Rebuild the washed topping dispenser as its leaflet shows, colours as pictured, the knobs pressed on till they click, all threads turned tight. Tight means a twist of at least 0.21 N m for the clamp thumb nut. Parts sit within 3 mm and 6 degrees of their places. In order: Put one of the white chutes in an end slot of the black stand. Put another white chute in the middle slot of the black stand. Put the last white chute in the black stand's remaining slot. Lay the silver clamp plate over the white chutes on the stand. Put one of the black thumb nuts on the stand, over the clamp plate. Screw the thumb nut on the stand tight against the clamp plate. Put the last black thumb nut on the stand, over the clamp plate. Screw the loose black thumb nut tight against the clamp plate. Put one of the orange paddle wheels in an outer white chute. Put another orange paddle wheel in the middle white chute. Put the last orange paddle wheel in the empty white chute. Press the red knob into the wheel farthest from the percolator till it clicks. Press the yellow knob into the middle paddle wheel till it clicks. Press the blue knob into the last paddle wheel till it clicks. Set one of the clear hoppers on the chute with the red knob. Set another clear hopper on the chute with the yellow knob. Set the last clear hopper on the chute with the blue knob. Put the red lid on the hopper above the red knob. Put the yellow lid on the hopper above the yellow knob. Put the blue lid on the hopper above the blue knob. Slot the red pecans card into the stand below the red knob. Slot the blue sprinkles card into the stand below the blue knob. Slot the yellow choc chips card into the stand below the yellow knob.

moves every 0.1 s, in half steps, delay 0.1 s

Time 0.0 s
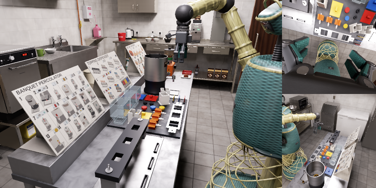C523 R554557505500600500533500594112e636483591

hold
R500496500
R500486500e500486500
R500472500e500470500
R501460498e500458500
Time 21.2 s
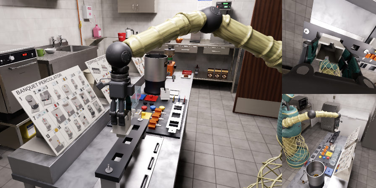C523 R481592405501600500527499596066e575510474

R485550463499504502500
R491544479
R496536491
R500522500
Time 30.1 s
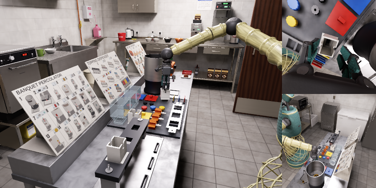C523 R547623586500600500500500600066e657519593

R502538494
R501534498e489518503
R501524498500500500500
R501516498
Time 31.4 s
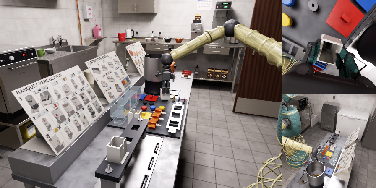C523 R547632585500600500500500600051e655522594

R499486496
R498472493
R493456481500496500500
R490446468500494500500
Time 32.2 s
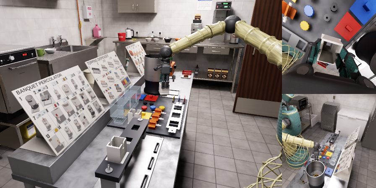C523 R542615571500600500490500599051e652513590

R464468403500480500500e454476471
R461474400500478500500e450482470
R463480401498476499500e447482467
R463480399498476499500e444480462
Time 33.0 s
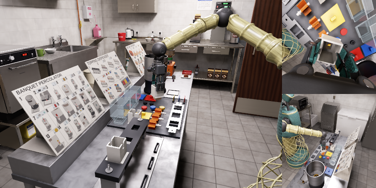C523 R526605529501600500457500590051e629504573

R461480400499478502500e445488452
R463480399499478502500e443490449
R463480399500476500500e444492447
R461480400500476500500e444492445
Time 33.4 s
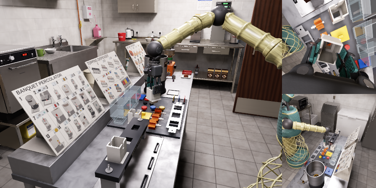C523 R519601510501600500444500583051e619502565

R461482400500476500500e446496442
R461480400498478501500e448496440
R463480399498478501500e450498441
R463480401499476502500e448500438
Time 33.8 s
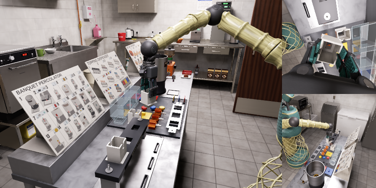C523 R509597486501600500429501571051e604501548

R463482399500476500500e450502434
R463480401500478500500e452504433
R463480401499478502500e453506429
R463480401499478502500e456508428
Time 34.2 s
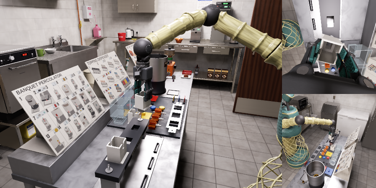C523 R502593467501600500419501559051e596501537

R463482401499478502500e456510426
R462484398499476502500e457512422
R463492401500478500500e459518422
R466500406500480500500e461522423
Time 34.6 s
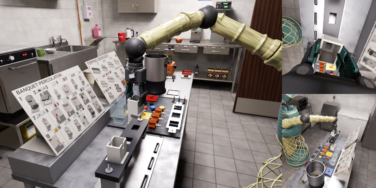C523 R493590443501600500409501542051e584505516

R469518417499482502500e465528432
R473530431499484502500
R479542447499488502500
R486546461499492502500
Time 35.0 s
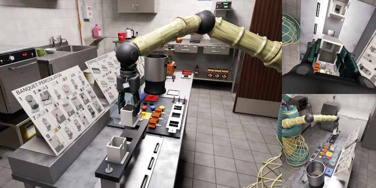C523 R488596427501600500405501531051e577511502

R491544479
R496536491
R499522498
R502512499500498500500e496514505
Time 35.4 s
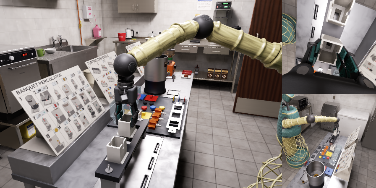C523 R486604424500600500404500530051e575515499

R502504501e498510506
hold
hold
hold
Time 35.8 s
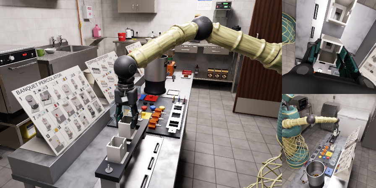C523 R486604424500600500404500529051e575516500

hold
hold
hold
R499500502
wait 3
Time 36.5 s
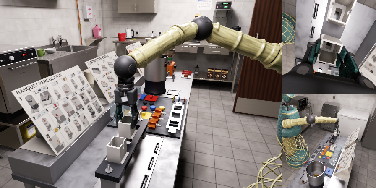C523 R486604424501600500404500529051e575516500

R501512498
R501524498
R501532498
R501530498
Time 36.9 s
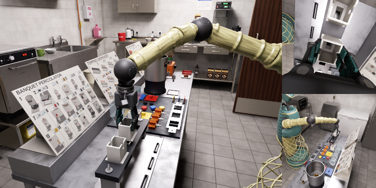C523 R486608424501600500404501529051e574518499

R500530500499500502500
R499520502
R499510502
hold
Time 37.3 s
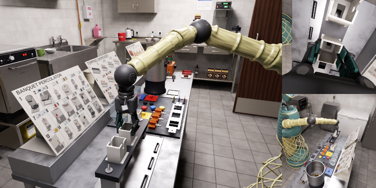C523 R486613424501600500404501529051e573520499

hold
R500504500500500500512
hold
hold
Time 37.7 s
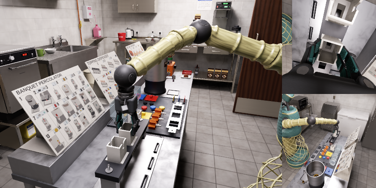C523 R486613424501600500404501529062e573520499

hold
hold
hold
hold
R500486500
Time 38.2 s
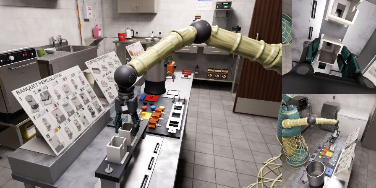C523 R486613424501600500404501529064e573520499

R501470502e505488505
R502454507500504500500e509480511
R502446515500510500500e513472514
R502440523500516500500e516466517
